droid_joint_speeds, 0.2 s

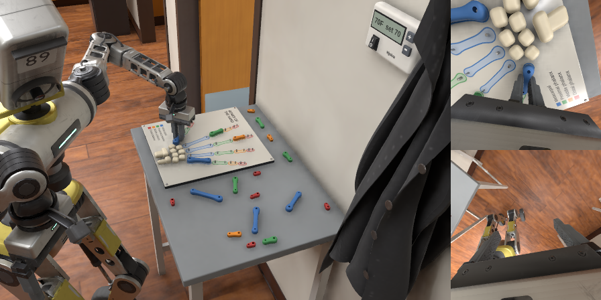R joints 6 113 28 127 -51 101 -135, 265 -305 295, 0 0 -100, 0 -100 0, 110. L joints 100 115 -115 132 -104 80 -79, 219 426 27, 0 0 -100, -99 14 0, 11. Torso joints 410. Base. Camera 644 -665 910, -18 76 -63, 97 24 1

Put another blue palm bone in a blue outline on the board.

[0.01, -0.01, 0.00, 0.00, 0.00, 0.01, 0.00, 0.00, 0.00, -0.04, 0.01, -0.02, 0.03, 0.03, 0.01, 0.80, 0.000, 0.000, 0.000, 0.00]
